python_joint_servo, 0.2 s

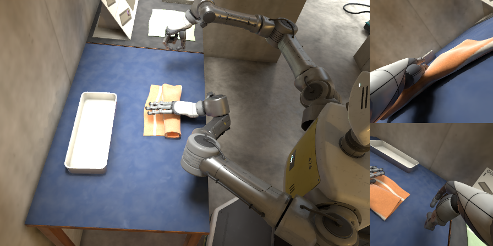R joints 39 80 -25 94 91 -65 6, 657 -498 134, -4 14 -99, 96 29 0, 6, tips 17 35 122, 18 66 124, 7 47 80, -11 43 71. L joints 88 -8 -104 80 33 -100 131, 595 -235 -17, 45 10 -89, -86 -20 -46, 40, tips 30 -104 101, 29 -155 105, 5 -166 110, -19 -156 106. Torso joints 604. Base. Camera 441 502 980, 7 -59 -80, -96 -25 10
right.servo_j([0.688, 1.391, -0.442, 1.648, 1.589, -1.131, 0.100])
right.gripper.move(0.006)
right.move_thumb(0.017, 0.035, 0.122)
right.move_index(0.018, 0.066, 0.124)
right.move_middle(0.007, 0.047, 0.080)
right.move_ring(-0.011, 0.043, 0.071)
left.servo_j([1.539, -0.134, -1.819, 1.398, 0.576, -1.747, 2.284])
left.gripper.move(0.040)
left.move_thumb(0.030, -0.104, 0.101)
left.move_index(0.029, -0.155, 0.105)
left.move_middle(0.005, -0.166, 0.110)
left.move_ring(-0.019, -0.156, 0.106)
torso.move(0.604)
base.move(0.000, 0.000, 0.000)

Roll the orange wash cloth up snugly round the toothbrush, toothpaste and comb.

right.servo_j([0.689, 1.390, -0.443, 1.646, 1.590, -1.132, 0.099])
right.move_middle(0.007, 0.047, 0.079)
right.move_ring(-0.011, 0.044, 0.071)
left.servo_j([1.527, -0.113, -1.822, 1.343, 0.553, -1.684, 2.248])
left.gripper.move(0.043)
left.move_thumb(0.030, -0.102, 0.103)
left.move_ring(-0.019, -0.156, 0.105)
